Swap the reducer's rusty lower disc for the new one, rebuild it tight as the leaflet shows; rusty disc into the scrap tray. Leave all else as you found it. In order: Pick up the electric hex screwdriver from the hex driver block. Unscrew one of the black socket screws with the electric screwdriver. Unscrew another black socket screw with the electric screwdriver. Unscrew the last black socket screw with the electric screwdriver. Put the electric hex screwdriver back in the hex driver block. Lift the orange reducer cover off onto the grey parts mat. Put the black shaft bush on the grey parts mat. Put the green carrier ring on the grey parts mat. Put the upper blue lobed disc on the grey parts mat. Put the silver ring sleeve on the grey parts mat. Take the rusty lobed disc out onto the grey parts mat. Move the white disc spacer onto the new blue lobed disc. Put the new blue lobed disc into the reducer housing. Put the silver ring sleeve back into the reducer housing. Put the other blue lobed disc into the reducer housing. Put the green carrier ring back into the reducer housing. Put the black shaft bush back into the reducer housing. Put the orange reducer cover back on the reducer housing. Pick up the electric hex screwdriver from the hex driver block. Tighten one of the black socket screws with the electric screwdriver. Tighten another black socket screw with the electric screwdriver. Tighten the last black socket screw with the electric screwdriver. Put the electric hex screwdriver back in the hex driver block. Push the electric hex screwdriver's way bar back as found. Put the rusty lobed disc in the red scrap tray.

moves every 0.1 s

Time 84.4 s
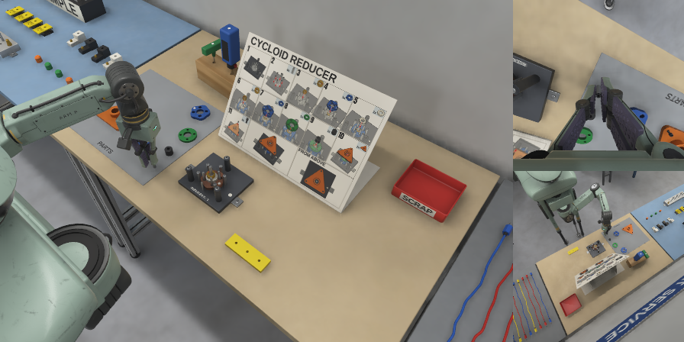C550 R428696426500600500404500527007e352649379

R500502500
R500501500500500500512
hold
hold
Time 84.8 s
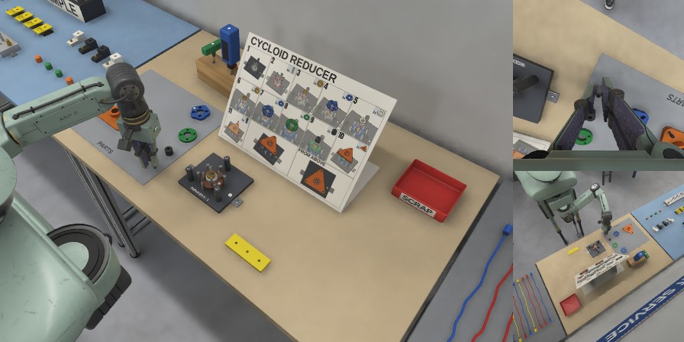C550 R428696426500600500404500527014e352649379

hold
hold
hold
R500494500
R501486499500499500508e502489498
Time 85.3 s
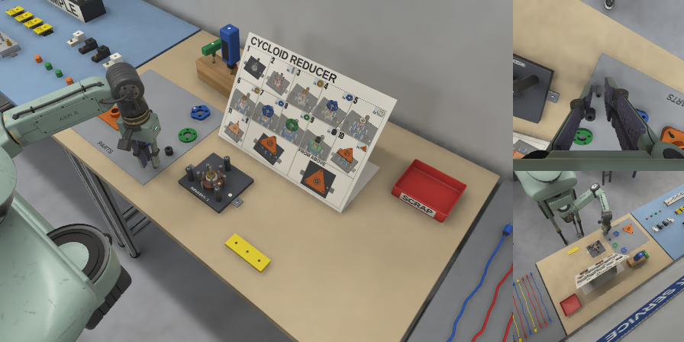C550 R428696426500600500404500527019e352649379

R506471498500494500500
R514460495500487500523
R529463490500479500500e520467507
R542474485500473500525e526471514
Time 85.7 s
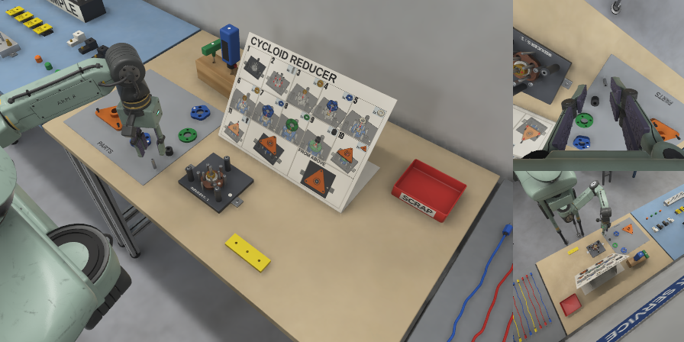C550 R434682424500600500401500510042e357638380

R551486482500469500500e530483523
R553495481500469500515e532494529
R554501481500469500500e535498531
R554505481500470499500e537496528
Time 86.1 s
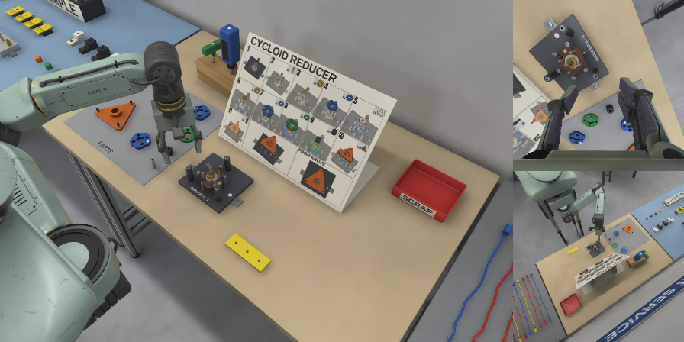C550 R456678417499600500406499467065e371633391

R546513484500477499500e533505526
R535521487500485499500e526512523
R519528493500493499500e513515515
R507528498
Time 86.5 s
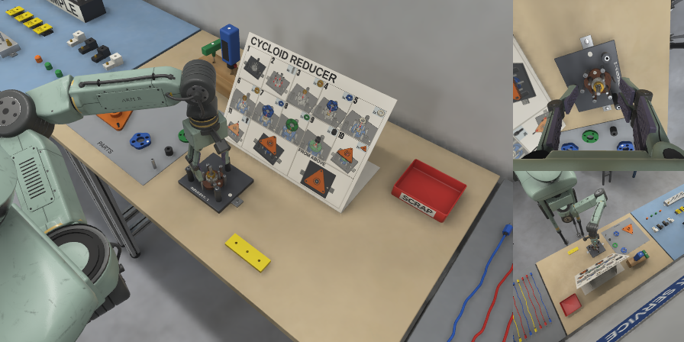C550 R470685411499600500416500446065e382636400

R500518500
hold
hold
hold
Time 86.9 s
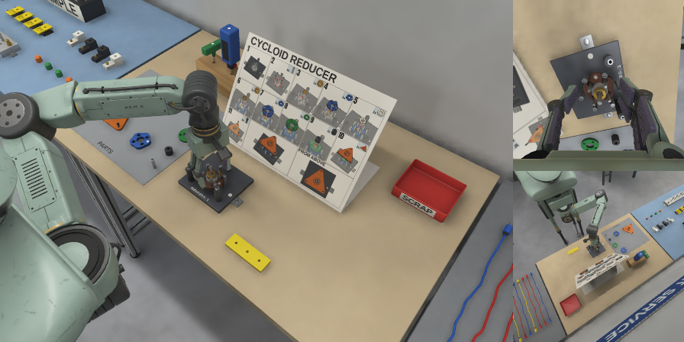C550 R471691411500600501416500445065e381638401

hold
R500501501
R500503501
R500509501
R500515500
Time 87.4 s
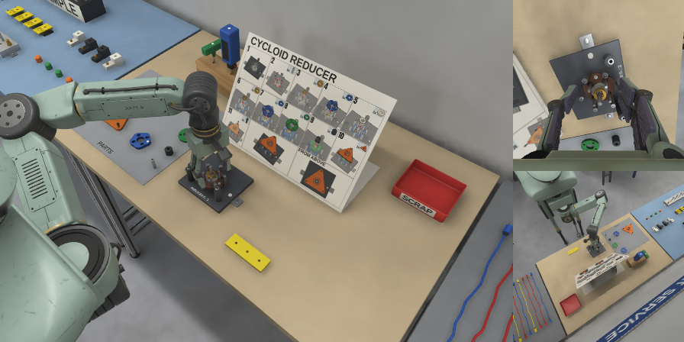C550 R471692411500600500416500445065e381639401

R500517500
R500515500
R500510500
R500504500
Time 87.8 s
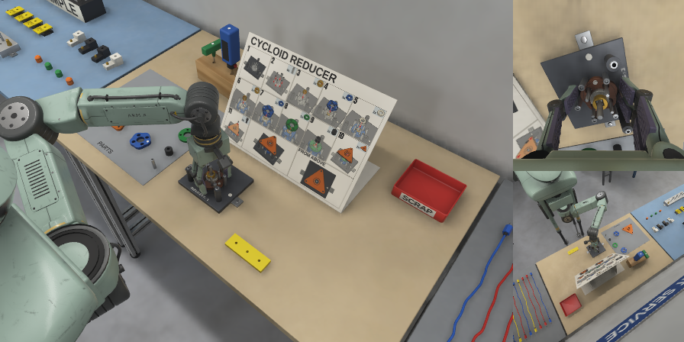C550 R471699412500600500416500445065e381642402

R500501500
R500500500500500500460
R500500500499500500460
R500500500500500500460
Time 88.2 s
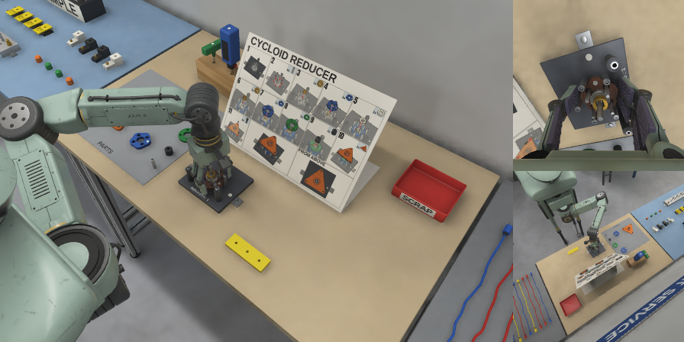C550 R471699412500600500416500445064e381642402

R500500500500500500460
R500500500500500500490
R500500500500500500490
R500500500500500500490
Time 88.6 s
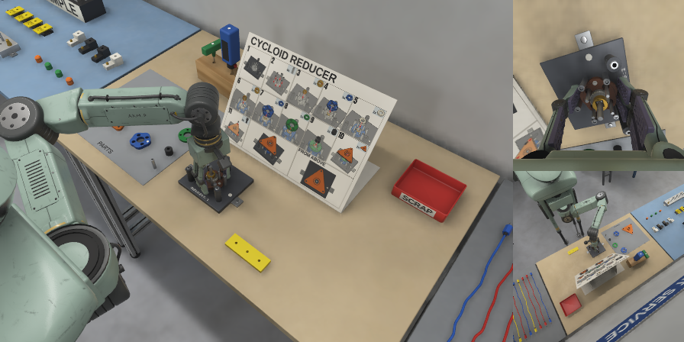C550 R471699411500600500416500445057e381642402

hold
hold
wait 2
R500496500
R500490500
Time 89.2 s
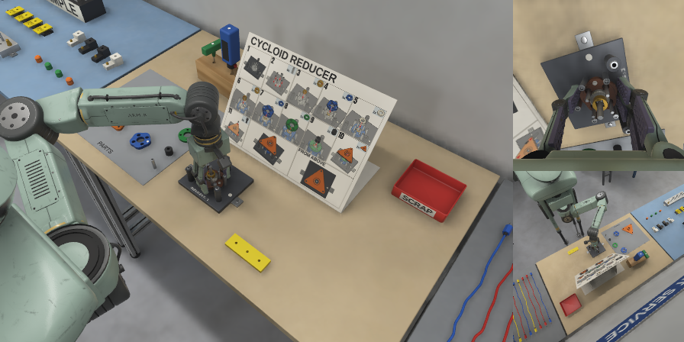C550 R471698411500600500416500445057e381642402

R500480500e501488496
R500473500
R500470500
R499470501
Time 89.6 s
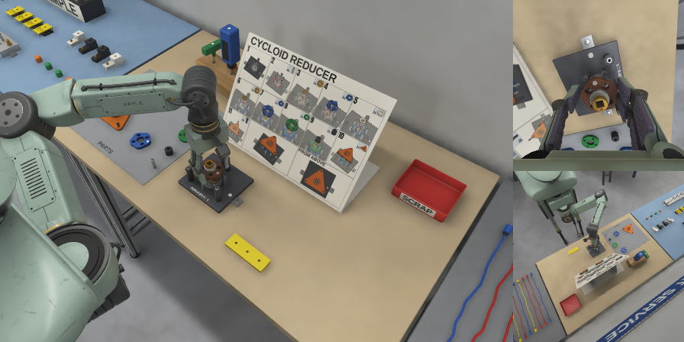C550 R471687412500600500416500445057e382637401

R495474507
R490480515
R482488527500498500500e491499494
R475492538500497500500e488503494
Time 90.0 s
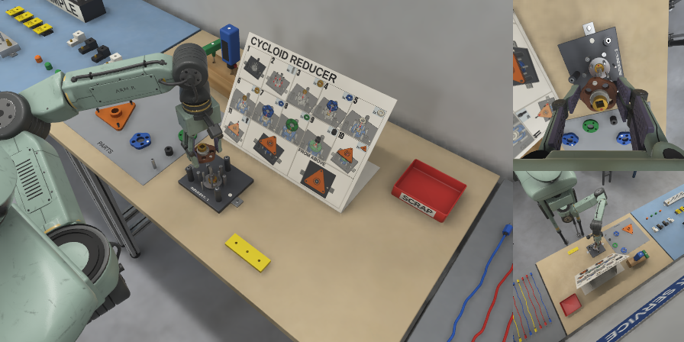C550 R467680417500600500417500445057e380635399

R469496545500496500500e487506494
R468499547500496501500e489507496
R468501547501496501500e492507498
R469500547501496500500e494506499
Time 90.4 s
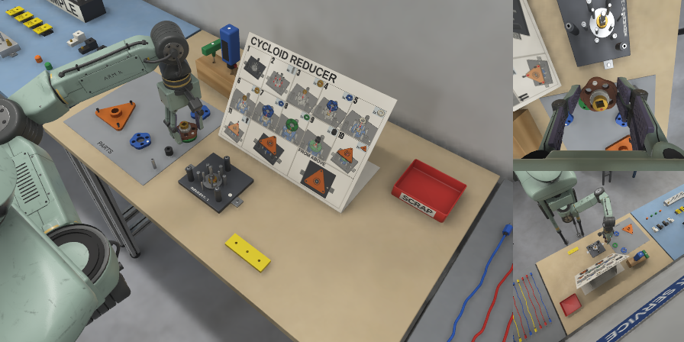C550 R453679439500600499420500440057e375638397

R468500548501496500500e497507501
R468500547501496501500e500505502
R468501547501495501500e504503504
R468502547501495500500e506504506
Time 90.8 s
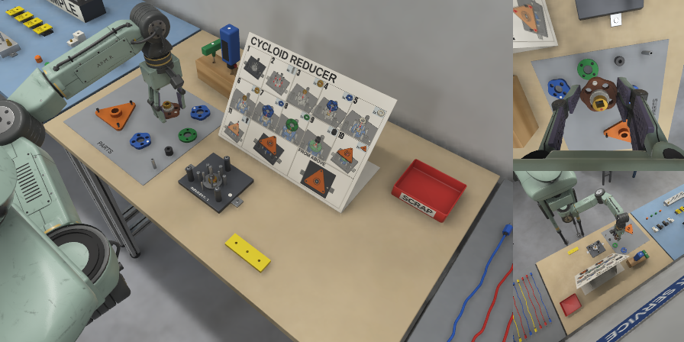C550 R441679456500600499424500435057e375641398

R471509544501496500500e506506506
R473517540501497501500
R481525529501498501500
R488530519
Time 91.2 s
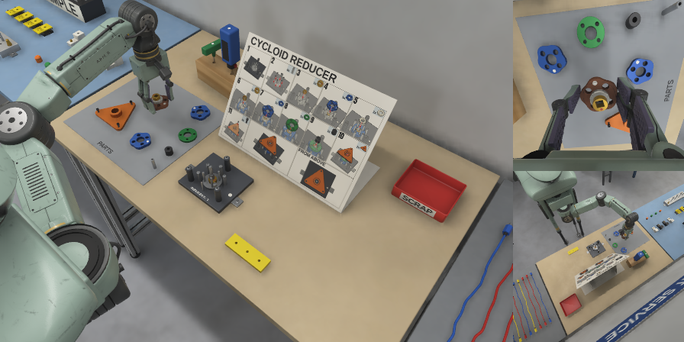C550 R430685472500600499427499432057e378645401

R495526510502499500500
R498517504
R501508500
hold
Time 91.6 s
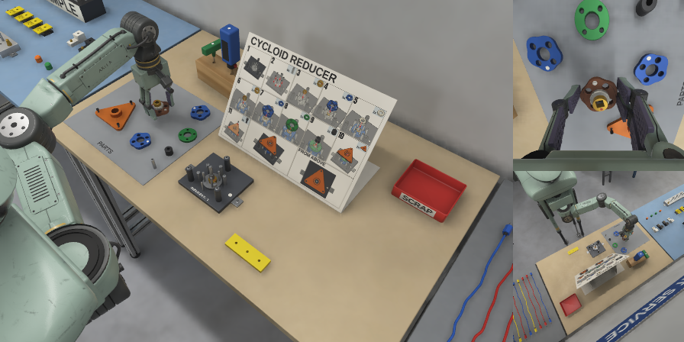C550 R428693474500600500428501431057e377649402

hold
R500499500
R500501500
R500509500
R500518500e498506501
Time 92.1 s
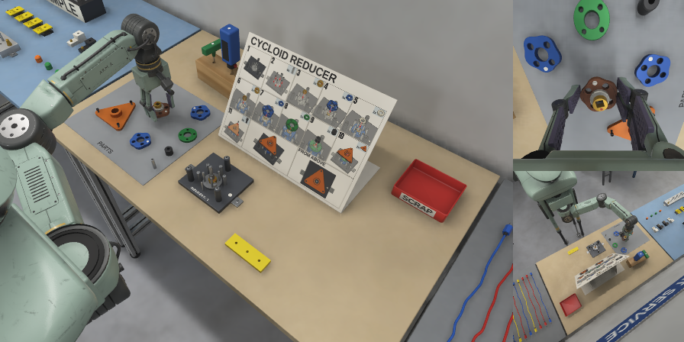C550 R428696474500600500428500431057e376650402

R500522500e497507500
R500520500
R500513500500500500500
R500507500
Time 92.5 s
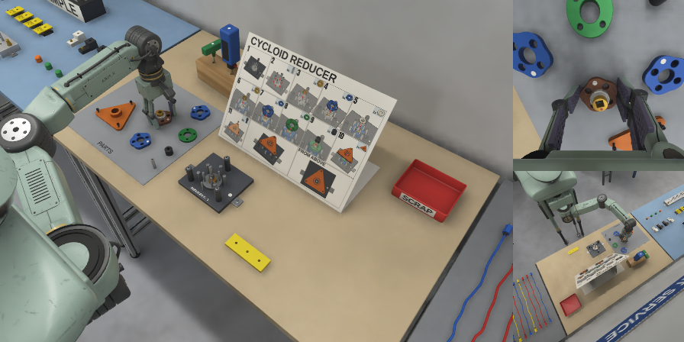C550 R428703475500600500428500431057e375653402

R500502500
R500501500500500500510
R500501500500500500509
hold
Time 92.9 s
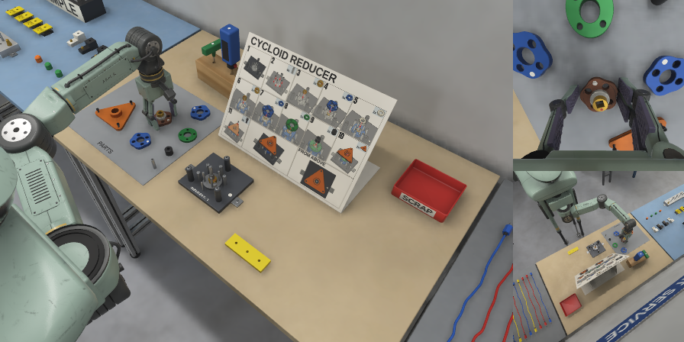C550 R428703474500600500428500431065e375654402

hold
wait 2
R500494500
R500489500500500500489
R498491501
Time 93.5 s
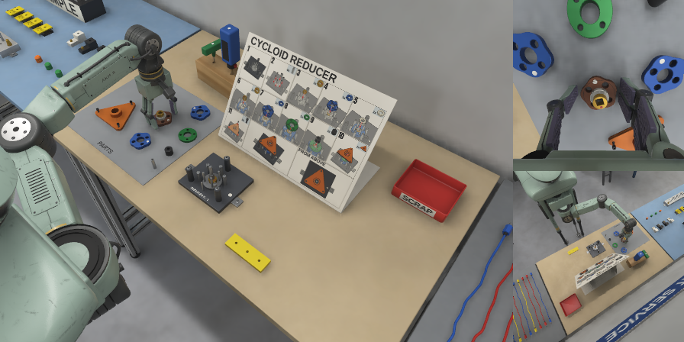C550 R428701474500600500428500431065e376653402

R496496503500500500485
R495499504
R496500503
R498500501
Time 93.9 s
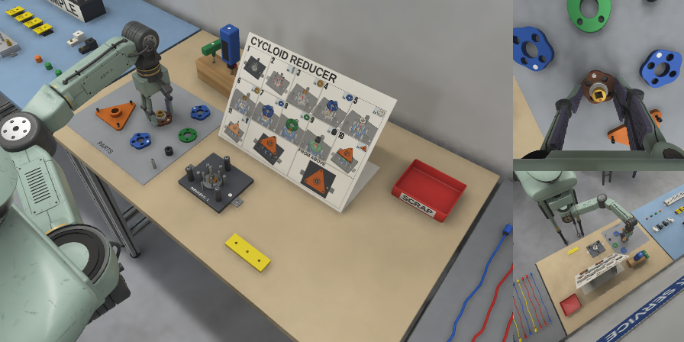C550 R427700476500600500428500431050e376653402

hold
R500500500500500500490
hold
hold
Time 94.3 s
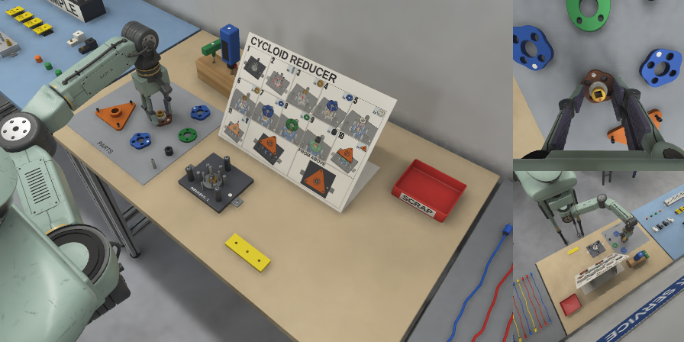C550 R426700476500600500428500431043e376653402

hold
R500500500500500500460
hold
hold
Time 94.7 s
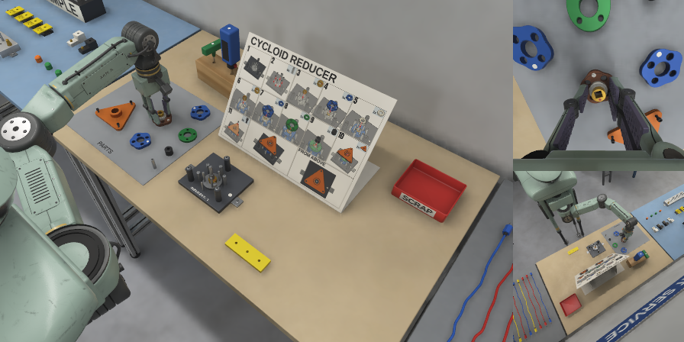C550 R426700476500600500428500431030e376653402

hold
hold
hold
hold
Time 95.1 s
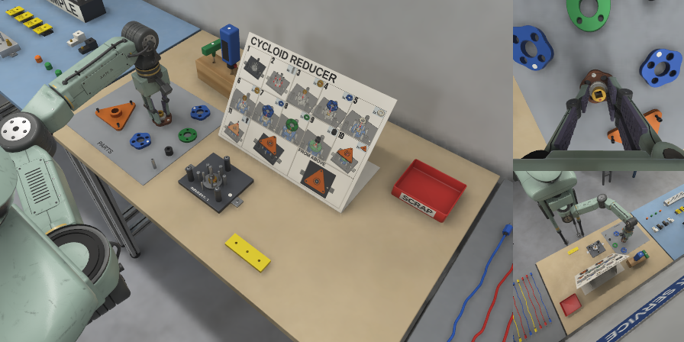C550 R426700476500600500428500431028e376653402

hold
R500498500
R499495499
R496490493500499500500
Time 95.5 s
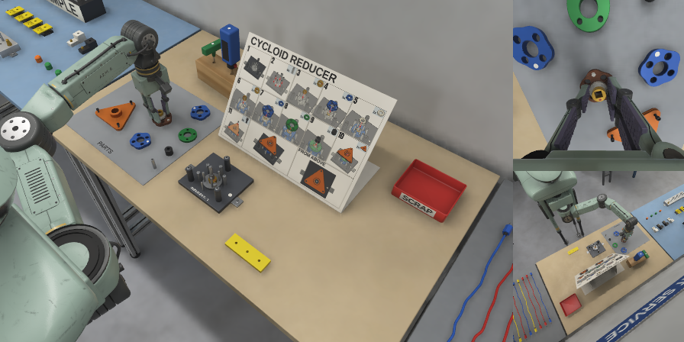C550 R426699475500600500428500431028e376652402

R492486484500497500500
R485488472500493500500e475489479
R480493462500490500500
R478499460499490500500
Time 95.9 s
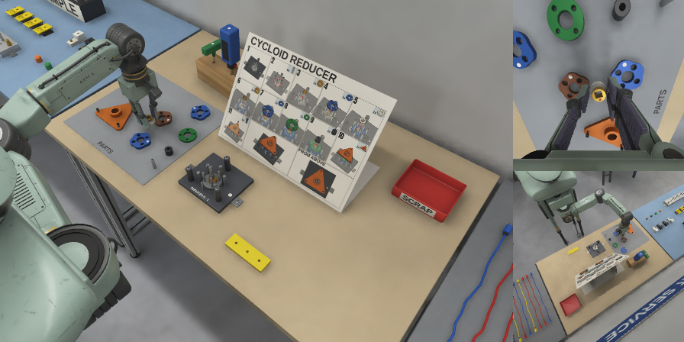C550 R420695463500600501435501424028e366649394

R481503463499491500500
R486506474498494500500
R492507484499497500500
R496505492
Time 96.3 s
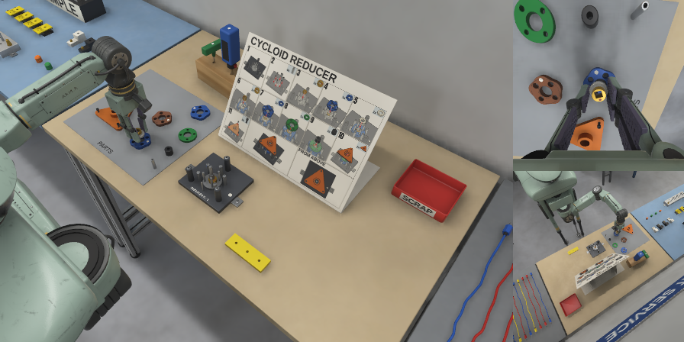C550 R415697453500600501441500419028e357650386

hold
R500500500
hold
hold
hold
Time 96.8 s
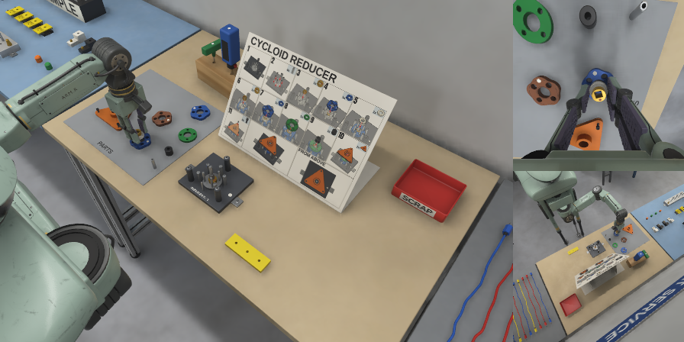C550 R415697453500600500441500419028e357651385

R499501500e500497499
R499502500
R500505499
R500507500
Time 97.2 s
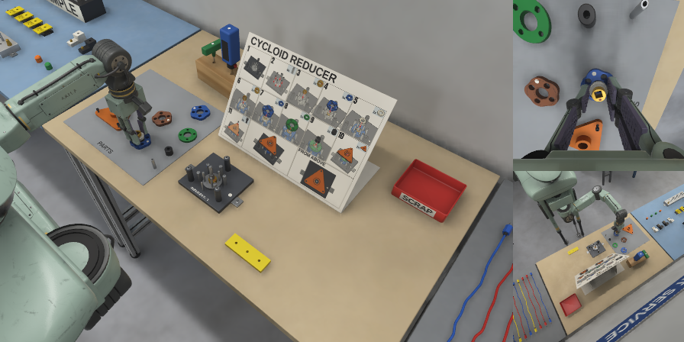C550 R415699453500600500441500419028e356650385

R500506500
R500504500
hold
R500501500500500500540
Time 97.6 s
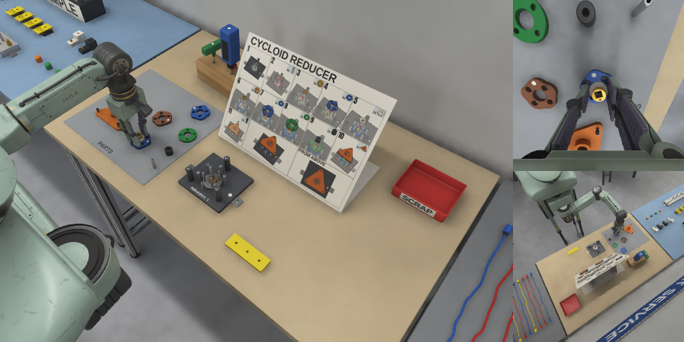C550 R414700453500600500441500419028e356651385

hold
hold
hold
hold
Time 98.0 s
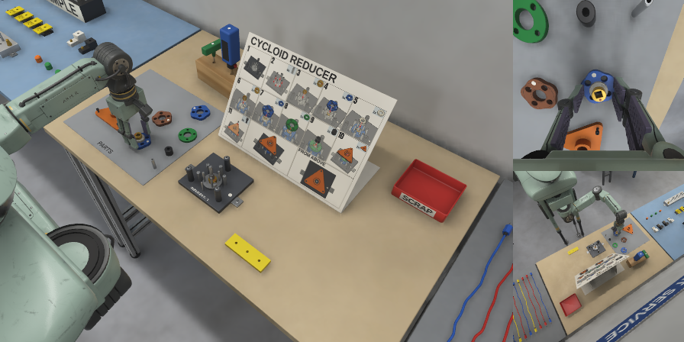C550 R414700453500600500441500419051e356651385

hold
hold
hold
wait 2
R504501498500500500503
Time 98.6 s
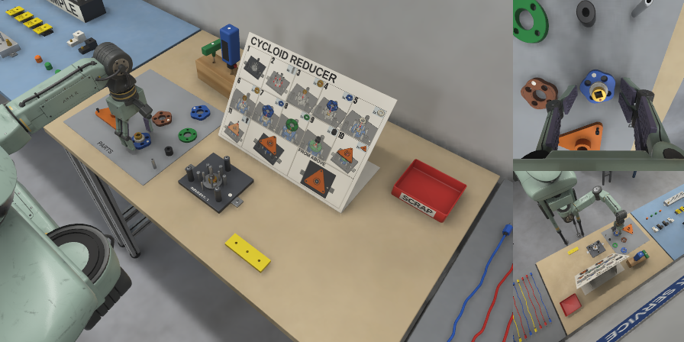C550 R414700453500600500441500419068e356651385

R507503497
R506506497
R503508499
R501506500
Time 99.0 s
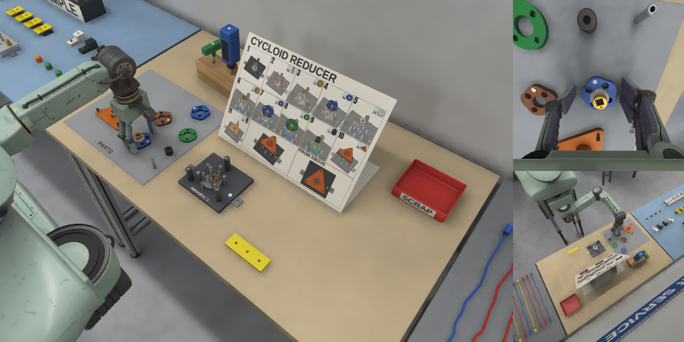C550 R417702452500600500441500419071e356653386

R500503500
hold
R500500500500500500460
R500500500500500500460
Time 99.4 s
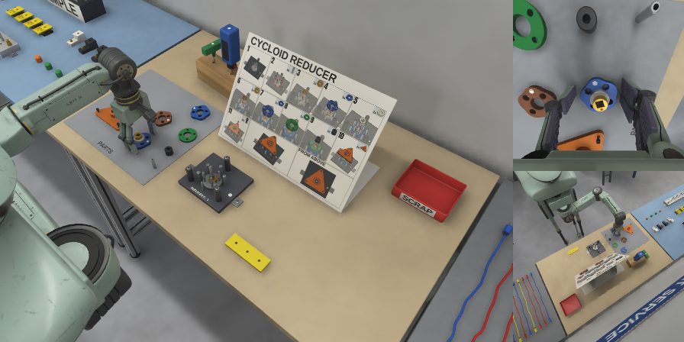C550 R417703452500600500441500419070e356653386

R500500500500500500460
R500500500500500500460
R500500500500500500490
R500500500500500500490
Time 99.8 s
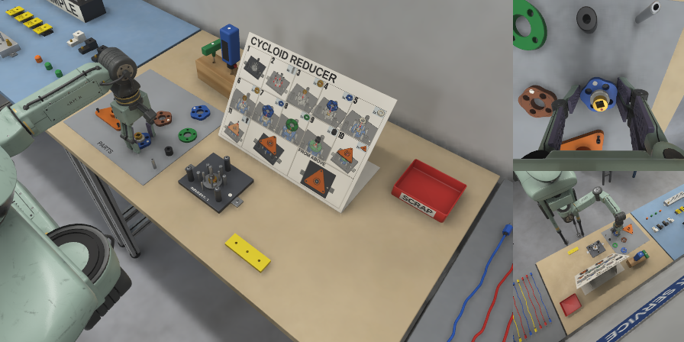C550 R417703452500600500441500419057e356653386

R500500500500500500490
hold
hold
hold
R500492500
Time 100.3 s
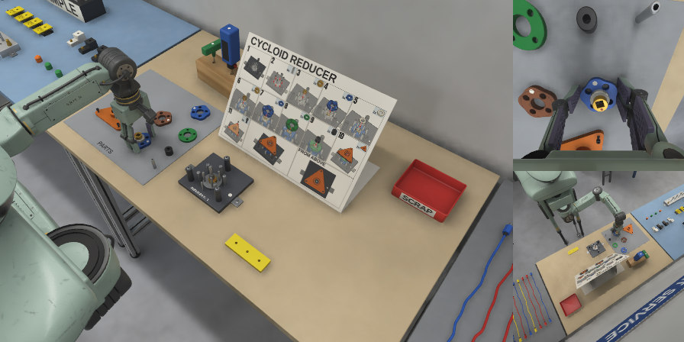C550 R417703452500600500441500419057e356653386

R500483500
R501469499500501500500e504483499
R504461497500502500500e506478499
R511456492500504500500e509477501
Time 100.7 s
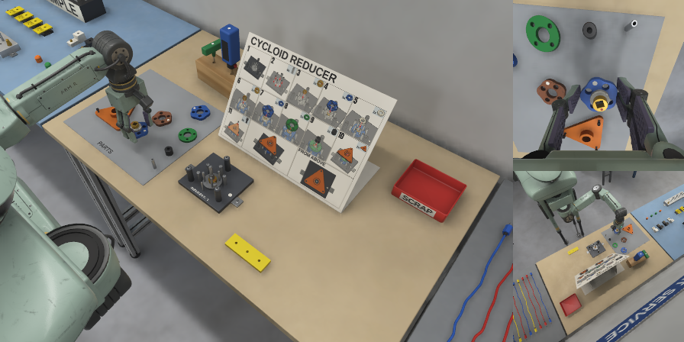C550 R417692451500600501440500420057e358647385

R520461486499506500500e510480502
R530471478499507500500e510483503
R538482471500508500500e510488505
R543492468500509500500e511492507
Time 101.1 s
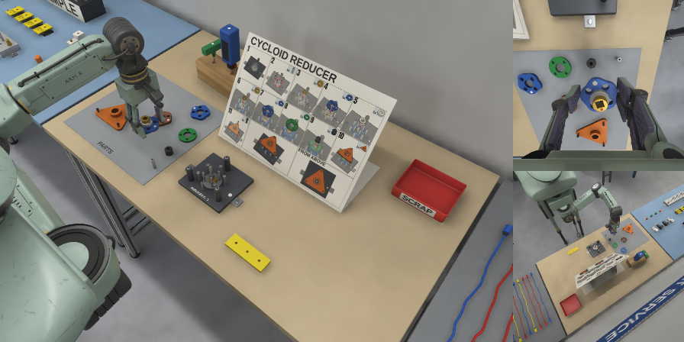C550 R431679441500600501431500427057e362640386

R546498466500509500500e514493510
R545500466499509500500e515493511
R545500466499509499500e517494513
R545500467499509499500e520494514
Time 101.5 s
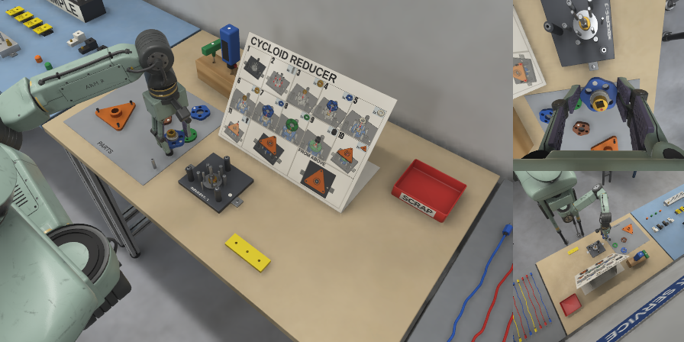C550 R450679427500600500422500437057e368637391

R546501466500508500500e524492515
R543502468500507500500e525493515
R540504470500506499500e525494514
R530508478e519497511
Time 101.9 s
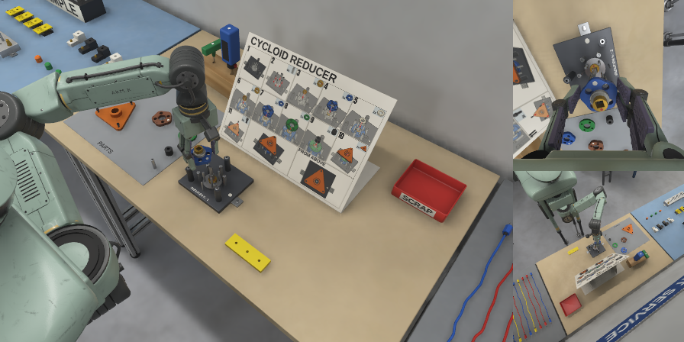C550 R465679415499600501417500444057e378634397

R521513485e513500508
R510516493
R503519497
R500516500
